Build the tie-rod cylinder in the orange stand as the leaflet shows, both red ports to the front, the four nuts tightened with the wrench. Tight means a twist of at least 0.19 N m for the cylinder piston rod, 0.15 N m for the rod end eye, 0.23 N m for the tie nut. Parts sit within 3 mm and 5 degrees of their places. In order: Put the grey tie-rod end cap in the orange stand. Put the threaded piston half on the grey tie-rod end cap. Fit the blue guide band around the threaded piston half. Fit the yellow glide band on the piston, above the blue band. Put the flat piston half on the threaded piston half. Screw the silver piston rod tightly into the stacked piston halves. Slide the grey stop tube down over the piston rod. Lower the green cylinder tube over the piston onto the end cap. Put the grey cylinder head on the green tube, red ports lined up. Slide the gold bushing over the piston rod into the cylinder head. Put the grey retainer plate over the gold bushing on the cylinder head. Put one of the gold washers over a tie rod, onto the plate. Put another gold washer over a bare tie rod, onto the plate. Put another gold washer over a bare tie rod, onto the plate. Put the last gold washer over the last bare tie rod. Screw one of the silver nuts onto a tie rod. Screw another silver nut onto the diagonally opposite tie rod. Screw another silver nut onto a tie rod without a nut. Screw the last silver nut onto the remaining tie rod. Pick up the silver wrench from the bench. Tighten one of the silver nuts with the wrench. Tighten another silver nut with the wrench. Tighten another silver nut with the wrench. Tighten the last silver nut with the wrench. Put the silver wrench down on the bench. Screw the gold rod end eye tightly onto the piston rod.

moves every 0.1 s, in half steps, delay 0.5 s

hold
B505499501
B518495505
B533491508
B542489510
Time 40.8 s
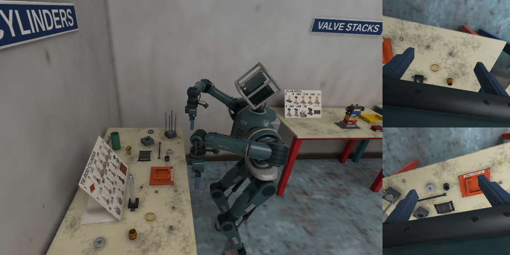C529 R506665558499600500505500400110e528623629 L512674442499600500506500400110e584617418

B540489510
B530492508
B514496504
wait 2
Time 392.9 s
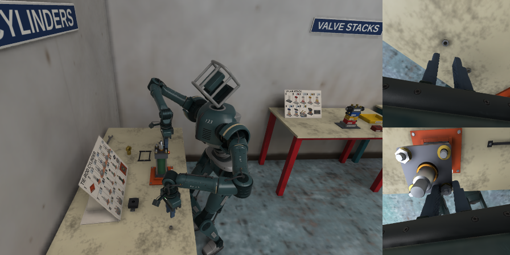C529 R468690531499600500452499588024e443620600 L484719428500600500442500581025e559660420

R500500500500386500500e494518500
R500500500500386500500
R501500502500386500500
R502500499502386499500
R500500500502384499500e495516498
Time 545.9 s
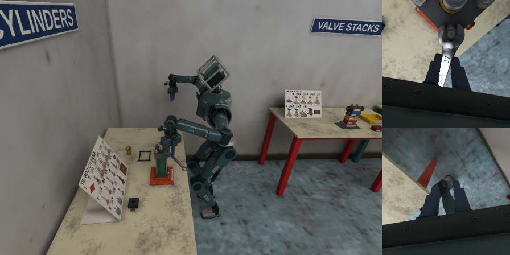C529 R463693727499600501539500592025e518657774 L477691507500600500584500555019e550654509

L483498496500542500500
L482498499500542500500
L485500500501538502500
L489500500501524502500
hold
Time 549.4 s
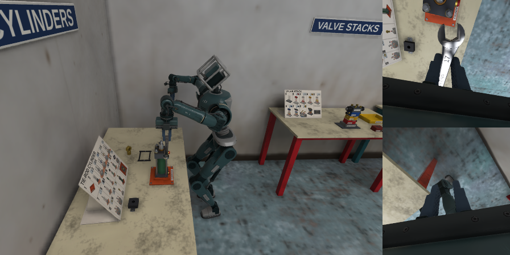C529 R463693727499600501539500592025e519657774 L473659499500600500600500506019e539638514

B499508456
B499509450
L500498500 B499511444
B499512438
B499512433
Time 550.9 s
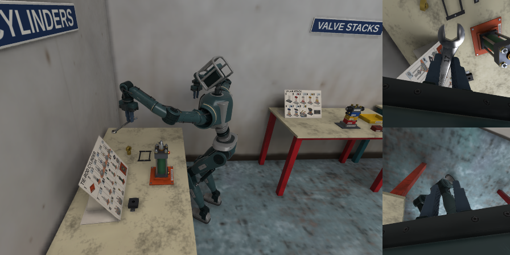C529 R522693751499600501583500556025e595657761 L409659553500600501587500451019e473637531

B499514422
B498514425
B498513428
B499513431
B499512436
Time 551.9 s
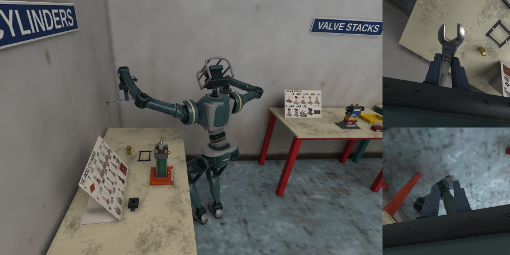C529 R589693737500600501600500499025e655657704 L384659639500600500544500410019e423637584

B499505472
B499504478
B500503485
B500501493
hold
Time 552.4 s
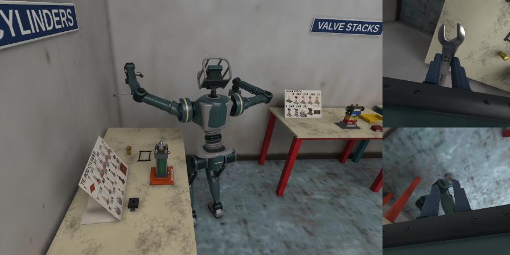C529 R609693723500600501598500478025e667657675 L387659671500600500524500403019e414637610

hold
hold
hold
L485524480500486500500
L468550461500470500500
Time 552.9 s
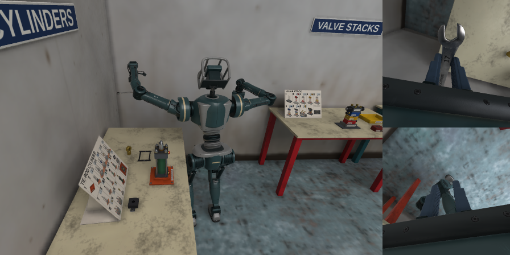C529 R614693718500600501596500472025e668657669 L390660680500600500518500402019e413637616

L457570449500460500500
L454576443500456500500
L454578441500456500500
L451576440498456501500
L451578440498454501500
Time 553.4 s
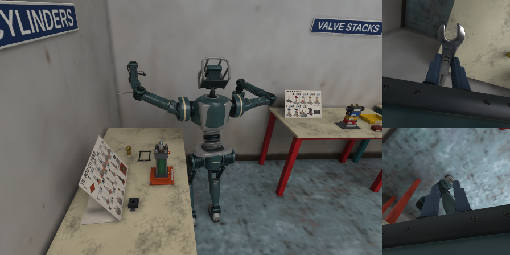C529 R614693718500600501596500473025e668657669 L388663677500600500526500403019e412642612

L453578440499454503500
L451578440501456502500
L451578440500456500500
L451578440498454501500
L452578442498454501500
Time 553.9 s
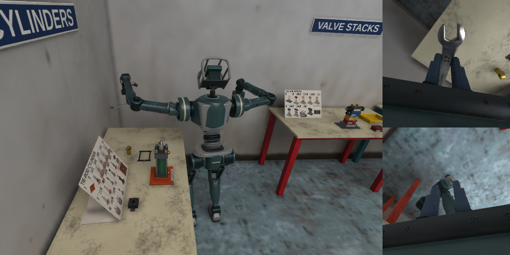C529 R614693718500600501596500473025e668657669 L375684661501600500563500422019e410657598

L453578440501454502500
L453578440501454502500
L454580441498456501500
L456580447498456501500
L465576458500462500500
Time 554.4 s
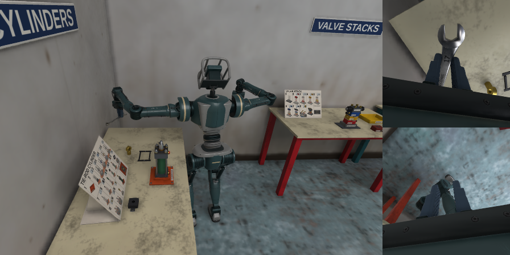C529 R614693718500600501596500473025e668657669 L363704646500600500588500453019e411665590

L477572471501470502500
L487560486499482503500
L496546495
L499532498
L499524498
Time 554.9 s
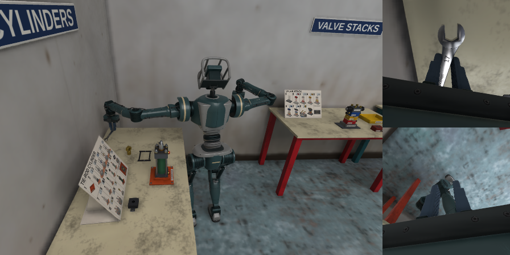C529 R614693718500600501596500473025e668657669 L349729628501600500600499498019e412667588

L500512500
hold
L500500500
hold
L500500500500500500512
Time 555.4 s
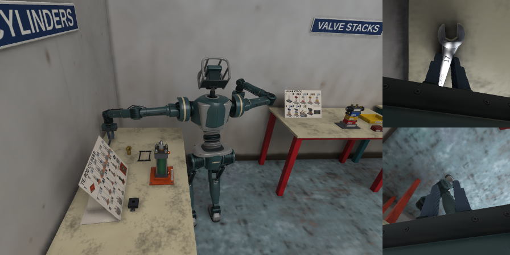C529 R614693718500600501596500473025e668657669 L347742625500600500600500509019e411666592

hold
hold
hold
hold
hold
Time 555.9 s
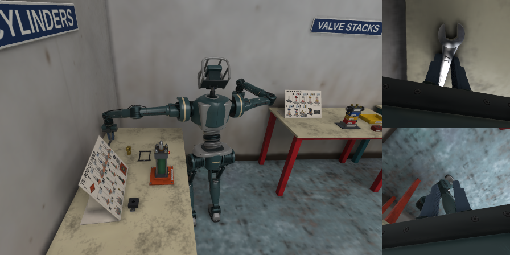C529 R614693718500600501596500473025e668657669 L347744625500600500600500509019e410665593

L505474507500502500500
L514450513500508500500
L539452531502516499500e508508462
L565466551500524500500
L578478563497530499500
L583484567499530498500
L584490567501530497500
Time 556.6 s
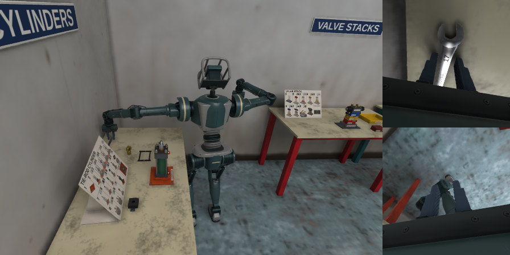C529 R614693718501600501596500473025e668657669 L347742626500600500600500508031e411666591

L586492566501530497500
L585492568500530500500
L585492568500530500500
L583492569501530497500
L583490569501530497500
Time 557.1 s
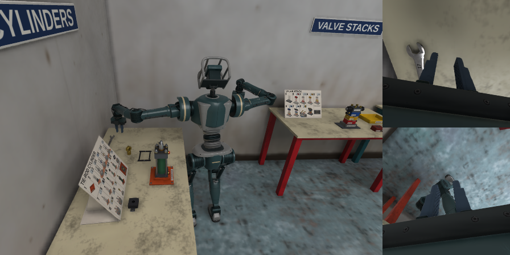C529 R614693718500600501596500473025e668657669 L366732642499600500599501483031e413668584

L584492567499530498500
L584492567499532498500
L583492567500530500500
L583490567502530499500
L583490569501530497500
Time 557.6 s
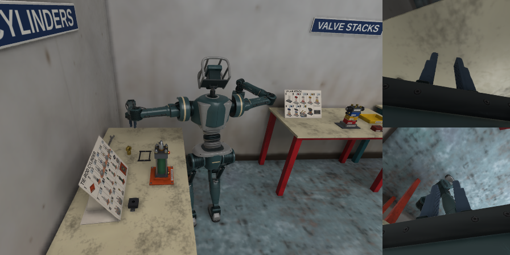C529 R614693718501600501596500473025e668657669 L389730661500600500589500455031e411664591

L583492567499530498500e501474575
L583492567500530500500e506472582
L583488567502530499500e512478586
L583490567502530499500e517482588
L583492567500530500500e524482588
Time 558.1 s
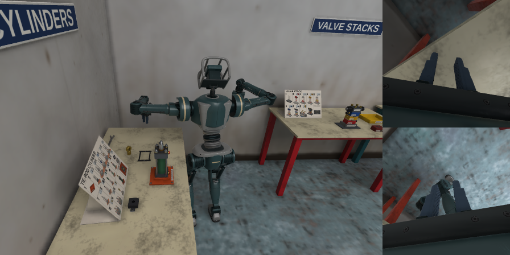C529 R614693718501600501596500473025e668657669 L412727680500600500573500431031e409659608

L583492567500530500500e531484589
L583490567502530499500e536488585
L583490569502530499500e541490582
L583492567500530500500e551490585
L583492567500530500500
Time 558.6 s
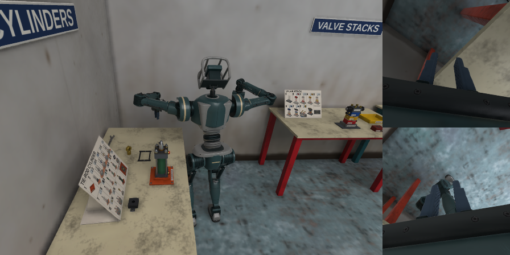C529 R614693718501600501596500473025e668657669 L435725699500600500550500413031e412653632

L583490569502530499500
L583490567502530499500
L583492567499530498500
L583492569500530500500e580504566
L583492567502532499500e584504560
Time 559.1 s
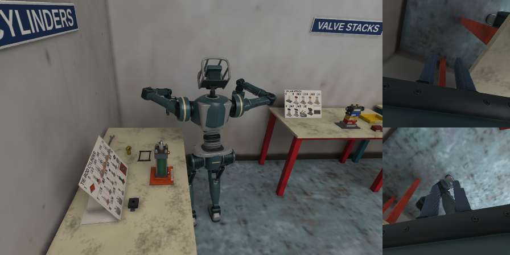C529 R614693718501600501596500473025e668657669 L458723718499600500523500403031e425650656

L583490567502532499500e590506553
L578490567502528499500
L568492558502524499500
L554494545502520499500
L527498523
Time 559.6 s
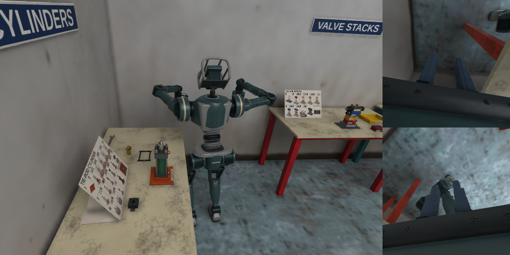C529 R614693718501600501596500473025e668657669 L481720737500600499494499400031e446652675

L508498508
L498500501501500502500
hold
hold
hold
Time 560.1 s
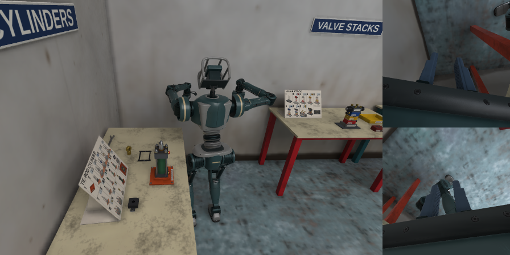C529 R614693718501600501596500473025e668657669 L499718752501600499471500404031e467656684

hold
hold
L498500501
hold
hold
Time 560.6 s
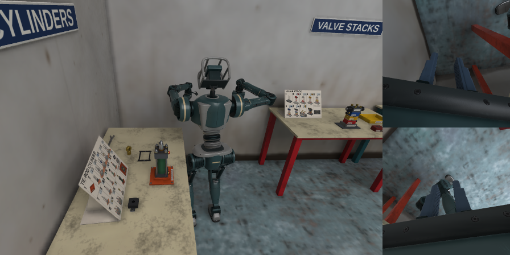C529 R614693718500600501596500473025e668657669 L499718752500600500471500404031e467656684

hold
B499498505
B496494518
B493489535
B490484550
B488480559
B487479561
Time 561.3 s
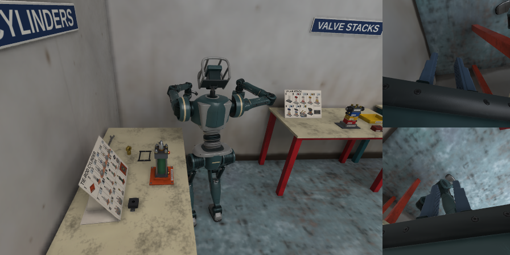C529 R614693718500600501596500473025e668657669 L499718752500600500471500404031e467656684

B489481556
B491485546
B494490531
B497496513
B500500506
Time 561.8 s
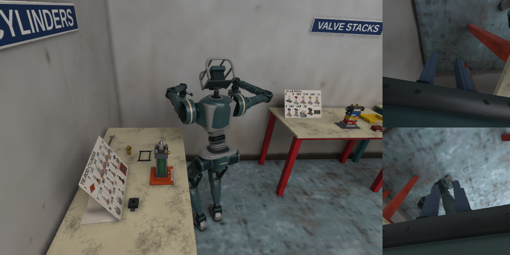C529 R603693727500600501600500491025e666657689 L483718738500600500490500401031e465656666

B502502510
L498500501 B502502520
B503503530
B503504538
B504504545
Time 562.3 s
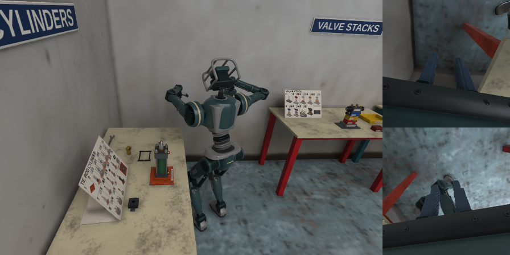C529 R597693731500600501600500502025e663657700 L477718730500600500500500400031e466656656

B504505552
B505505559
B505506564
B506507569
B506507573
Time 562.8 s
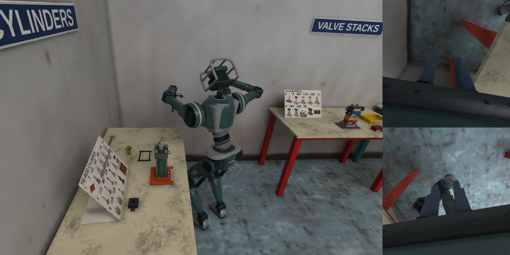C529 R579693735500600501599500514025e648657712 L460718719500600500512500401031e458656644

B506507576
B506508579
B507508580
B507508581
B507508580
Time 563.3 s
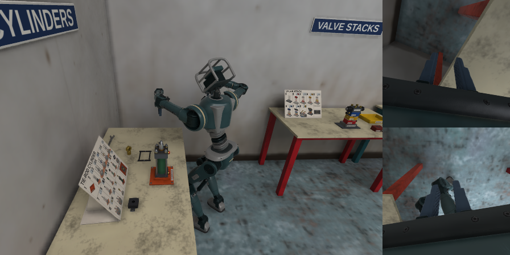C529 R543693736500600501592500538025e615657731 L431718691500600500537500407031e448656618

B507508579
B506508576
B506507573
B506507569
B505506564
